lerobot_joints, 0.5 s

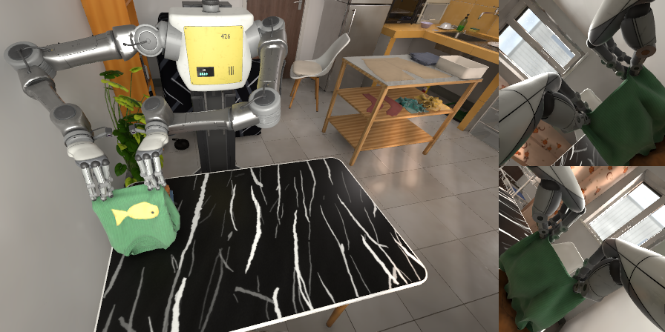R joints 14 85 -40 118 -9 -14 71, 607 -371 970, 54 5 -84, 70 52 48, 0, tips 17 39 134, 26 54 136, 9 56 138, -12 52 132. L joints 75 -1 -87 89 3 -97 94, 597 -248 969, 54 4 -84, -83 18 -53, 0, tips 17 -42 135, 27 -55 136, 6 -55 137, -11 -52 131. Torso joints 717. Base. Camera 1094 -113 1461, -71 20 -67, 23 97 4
{"right_j1.pos": 13.8, "right_j2.pos": 84.7, "right_j3.pos": -39.5, "right_j4.pos": 117.8, "right_j5.pos": -8.5, "right_j6.pos": -14.2, "right_j7.pos": 70.6, "right_grip.pos": 0, "right_thumb_x.pos": 16.6, "right_thumb_y.pos": 38.6, "right_thumb_z.pos": 134.4, "right_index_x.pos": 25.6, "right_index_y.pos": 53.7, "right_index_z.pos": 135.6, "right_middle_x.pos": 8.6, "right_middle_y.pos": 56.3, "right_middle_z.pos": 138.1, "right_ring_x.pos": -11.7, "right_ring_y.pos": 51.6, "right_ring_z.pos": 131.9, "left_j1.pos": 74.9, "left_j2.pos": -1.2, "left_j3.pos": -86.7, "left_j4.pos": 88.5, "left_j5.pos": 2.9, "left_j6.pos": -97.2, "left_j7.pos": 94.4, "left_grip.pos": 0, "left_thumb_x.pos": 17.0, "left_thumb_y.pos": -41.7, "left_thumb_z.pos": 134.6, "left_index_x.pos": 26.7, "left_index_y.pos": -55.1, "left_index_z.pos": 136.0, "left_middle_x.pos": 6.4, "left_middle_y.pos": -54.7, "left_middle_z.pos": 137.1, "left_ring_x.pos": -11.1, "left_ring_y.pos": -51.7, "left_ring_z.pos": 131.2, "t1.pos": 716.7, "forward.pos": 0.0, "left.pos": 0.0, "turn_left.pos": 0.0}

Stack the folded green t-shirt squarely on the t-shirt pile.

{"right_j1.pos": 3.9, "right_j2.pos": 83.5, "right_j3.pos": -31.9, "right_j4.pos": 119.9, "right_j5.pos": -13.5, "right_j6.pos": -13.8, "right_j7.pos": 71.6, "right_grip.pos": 0, "right_thumb_x.pos": 23.3, "right_thumb_y.pos": 84.0, "right_thumb_z.pos": 108.6, "right_index_x.pos": 17.2, "right_index_y.pos": 26.7, "right_index_z.pos": 121.3, "right_middle_x.pos": 5.0, "right_middle_y.pos": 37.9, "right_middle_z.pos": 127.2, "right_ring_x.pos": -11.7, "right_ring_y.pos": 51.9, "right_ring_z.pos": 131.8, "left_j1.pos": 77.1, "left_j2.pos": -1.9, "left_j3.pos": -91.4, "left_j4.pos": 91.6, "left_j5.pos": 5.3, "left_j6.pos": -100.7, "left_j7.pos": 100.2, "left_grip.pos": 0, "left_thumb_x.pos": 23.5, "left_thumb_y.pos": -86.4, "left_thumb_z.pos": 107.8, "left_index_x.pos": 17.2, "left_index_y.pos": -27.0, "left_index_z.pos": 121.0, "left_middle_x.pos": 5.5, "left_middle_y.pos": -38.2, "left_middle_z.pos": 126.6, "left_ring_x.pos": -11.1, "left_ring_y.pos": -51.6, "left_ring_z.pos": 131.1, "t1.pos": 716.2, "forward.pos": 0.0, "left.pos": 0.0, "turn_left.pos": 0.0}
